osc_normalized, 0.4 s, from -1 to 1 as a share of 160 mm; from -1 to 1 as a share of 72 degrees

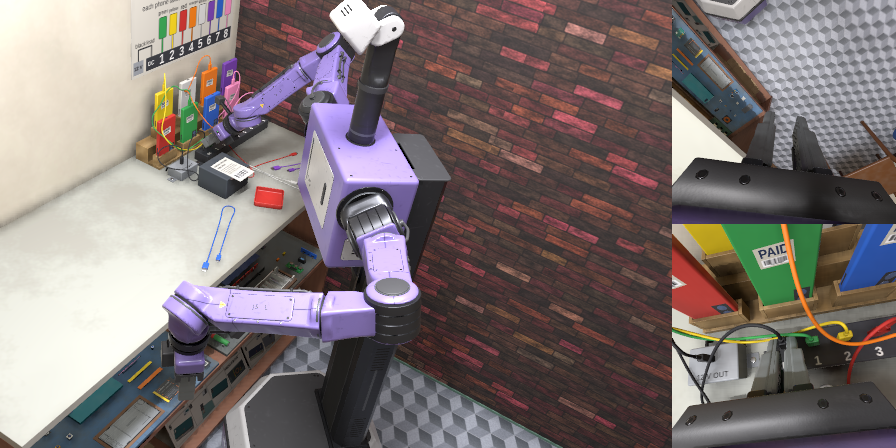R 302 -657 75, 48 -44 -76, -68 -74 0, 9. L 450 420 199, 0 0 -100, 0 100 0, 24. Base. Camera 549 1213 1215, -30 -75 -59, -95 24 18

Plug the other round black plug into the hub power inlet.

[0.004, 0.000, -0.024, -0.007, 0.002, 0.001, 1.00, 0.000, 0.000, 0.000, 0.000, 0.000, 0.000, 0.49, 0.000, 0.000, 0.000]
